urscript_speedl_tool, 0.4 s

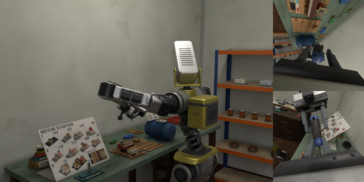R -43 455 1943, -56 32 -77, -81 -42 41, 25. L -57 433 1896, 10 58 81, -80 -43 41, 56. Base. Camera 717, 0 14 99, 100 0 0

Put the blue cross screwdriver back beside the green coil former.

speedl(in_tool([0.000, 0.000, 0.000, 0.00, 0.00, 0.00]), a=5) # right
rq_move(255) # right
speedl(in_tool([-0.001, 0.000, -0.050, 0.00, 0.00, 0.00]), a=5) # left
rq_move(126) # left
set_base([0.000, 0.000, 0.000])
